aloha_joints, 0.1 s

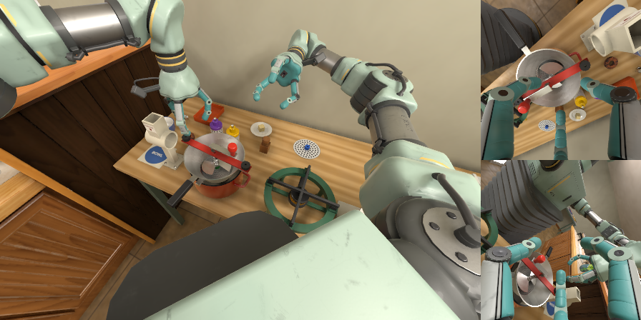R joints 85 51 -78 62 -84 158 81, 436 -274 354, -59 79 -17, 64 59 50, 71, tips 0 -43 147, 37 22 147, -38 22 147. L joints 109 2 -97 74 -105 108 72, 509 -60 282, 0 0 -100, 82 58 0, 71, tips 0 43 147, 37 -21 147, -37 -22 146. Torso joints 411. Base. Head -24 52. Camera 95 -34 599, 56 -25 -79, -41 -91 0
[1.909, 0.028, -1.692, 1.296, -1.827, 1.891, 1.256, 0.50, 0.000, 0.043, 0.147, 0.037, -0.021, 0.147, -0.037, -0.022, 0.146, 1.475, 0.886, -1.369, 1.089, -1.462, 2.757, 1.418, 0.50, 0.000, -0.043, 0.147, 0.037, 0.022, 0.147, -0.038, 0.022, 0.147, 0.411, 0.000, 0.000, 0.000, -0.419, 0.906]

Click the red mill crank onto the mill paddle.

[1.937, 0.106, -1.737, 1.230, -1.813, 1.920, 1.091, 0.50, 0.000, 0.044, 0.147, 0.038, -0.022, 0.147, -0.038, -0.022, 0.146, 1.475, 0.888, -1.371, 1.090, -1.463, 2.759, 1.415, 0.50, 0.000, -0.043, 0.146, 0.038, 0.021, 0.147, -0.038, 0.022, 0.147, 0.411, 0.000, 0.000, 0.000, -0.419, 0.906]
